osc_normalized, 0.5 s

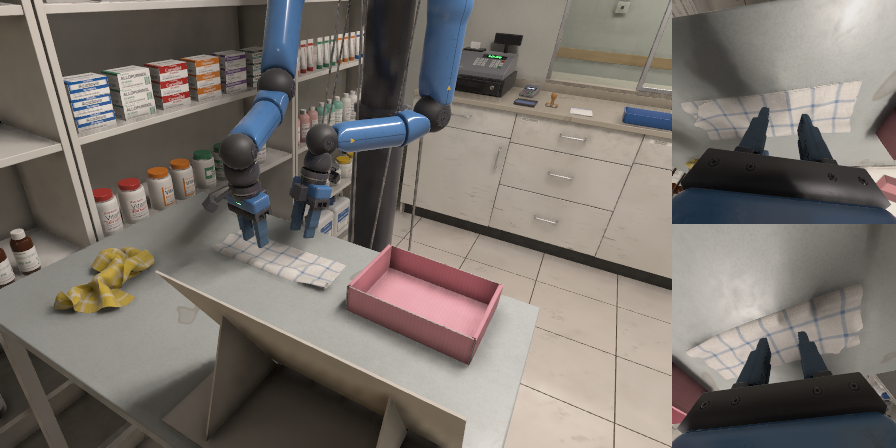R 494 -31 888, -12 5 -99, -16 -99 -3, 40. L 402 41 889, 28 -5 -96, 30 95 4, 42. Base. Camera 1174 551 1439, -76 -41 -50, -50 87 4

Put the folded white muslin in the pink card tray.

[0.029, 0.160, -0.194, -0.029, 0.093, 0.201, 0.09, 0.048, -0.157, -0.188, -0.029, 0.057, 0.360, 0.09, 0.000, 0.000, 0.000]
